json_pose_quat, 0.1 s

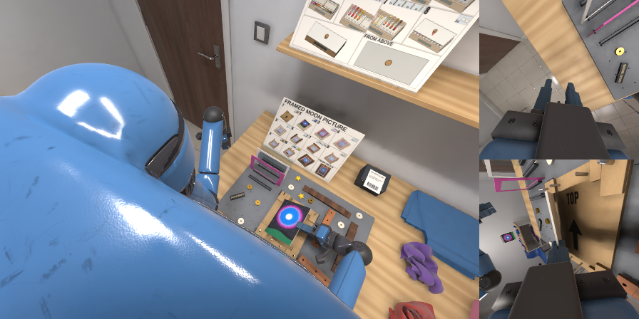R 372 -32 108, -6 81 -59, 9 -58 -81, 2. L 419 457 195, 18 2 -98, -62 -77 -13, 30. Base. Camera 80 46 932, 38 35 -86, 68 -74 0
{"right": {"position": [0.372, -0.032, 0.108], "rotation": [0.454, -0.889, -0.054, 0.005], "gripper": 0.002}, "left": {"position": [0.419, 0.457, 0.195], "rotation": [0.040, -0.938, 0.334, -0.081], "gripper": 0.030}, "base": [0.000, 0.000, 0.000]}

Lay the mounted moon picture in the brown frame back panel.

{"right": {"position": [0.373, -0.031, 0.106], "rotation": [0.453, -0.890, -0.047, 0.019], "gripper": 0.000}}
